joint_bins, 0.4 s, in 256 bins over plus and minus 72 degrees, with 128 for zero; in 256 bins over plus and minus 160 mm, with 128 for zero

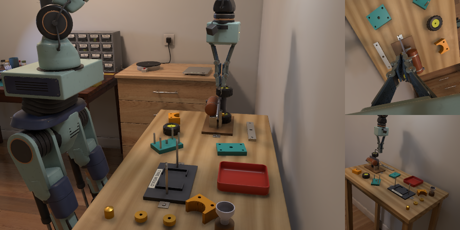R joints -35 40 -36 92 27 57 84, 553 92 180, -1 0 -100, -100 5 1, 3. Torso joints 442. Base. Camera 664 -919 430, -25 91 -34, 97 26 -1

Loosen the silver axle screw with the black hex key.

137 132 138 116 122 132 97 0 128 128 128 128
